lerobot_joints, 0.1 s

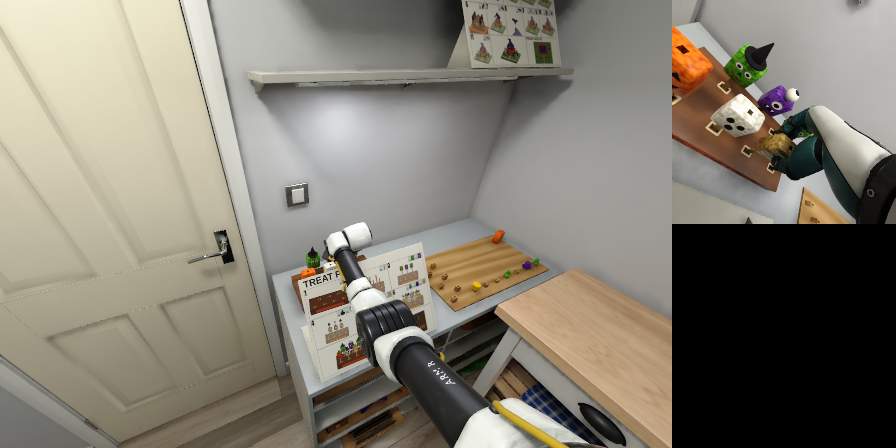R joints 52 8 40 -5 -53 -9, 688 -366 145, 1 -28 -96, 100 2 0, 23, tips 15 27 124, 24 64 125, 6 65 125, -10 43 56, -22 42 51. Torso joints 456. Base. Head -23 33. Camera 75 -39 759, 77 -33 -55, -40 -92 0
{"j1.pos": 51.8, "j2.pos": 8.2, "j3.pos": 39.6, "j4.pos": -5.5, "j5.pos": -52.7, "j6.pos": -9.3, "grip.pos": 24, "thumb_x.pos": 15.0, "thumb_y.pos": 26.6, "thumb_z.pos": 124.5, "index_x.pos": 24.0, "index_y.pos": 63.8, "index_z.pos": 125.5, "middle_x.pos": 6.4, "middle_y.pos": 64.5, "middle_z.pos": 125.1, "ring_x.pos": -10.0, "ring_y.pos": 42.9, "ring_z.pos": 56.0, "little_x.pos": -21.9, "little_y.pos": 41.8, "little_z.pos": 50.8, "t1.pos": 455.8, "forward.pos": 0.0, "left.pos": 0.0, "turn_left.pos": 0.0, "pan.pos": -23.4, "tilt.pos": 32.9}

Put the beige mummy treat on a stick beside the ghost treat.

{"j1.pos": 51.8, "j2.pos": 8.2, "j3.pos": 38.5, "j4.pos": -5.6, "j5.pos": -51.6, "j6.pos": -9.1, "grip.pos": 8, "thumb_x.pos": 16.0, "thumb_y.pos": 37.3, "thumb_z.pos": 122.2, "index_x.pos": 23.0, "index_y.pos": 57.1, "index_z.pos": 123.6, "middle_x.pos": 6.2, "middle_y.pos": 60.9, "middle_z.pos": 123.9, "ring_x.pos": -10.2, "ring_y.pos": 42.7, "ring_z.pos": 55.9, "little_x.pos": -21.2, "little_y.pos": 40.9, "little_z.pos": 51.4, "t1.pos": 455.8, "forward.pos": 0.0, "left.pos": -0.1, "turn_left.pos": 0.0, "pan.pos": -23.4, "tilt.pos": 32.9}
